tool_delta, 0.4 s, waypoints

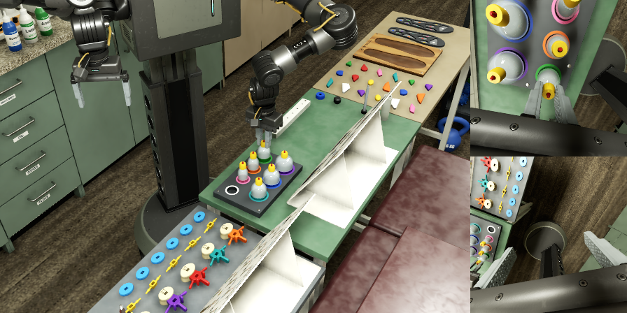R -355 744 1129, 0 100 0, -100 0 -3, 110. L 68 1038 1318, 0 100 0, -82 1 57, 20. Base. Camera 1125, -2 64 77, 100 2 0

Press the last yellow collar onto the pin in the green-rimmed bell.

R500500500500500500500 L500500506500500500490 B500500500
